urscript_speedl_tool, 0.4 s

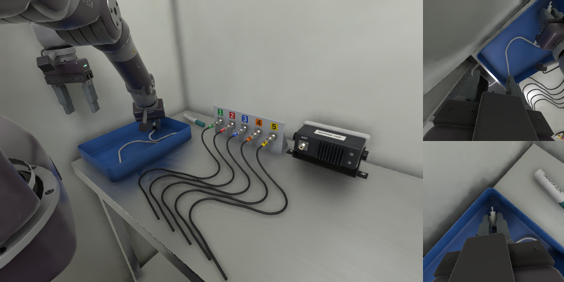R -231 345 733, -10 84 53, 98 0 20, 17. L -365 200 568, 0 100 1, 100 0 -1, 60. Base. Camera 373, -3 50 87, 100 6 0

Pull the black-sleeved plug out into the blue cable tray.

speedl(in_tool([0.000, 0.000, 0.002, 0.00, 0.00, 0.00]), a=5) # right
rq_move(254) # right
speedl(in_tool([0.002, 0.000, 0.000, 0.00, 0.00, 0.00]), a=5) # left
rq_move(93) # left
set_base([0.000, 0.000, 0.000])
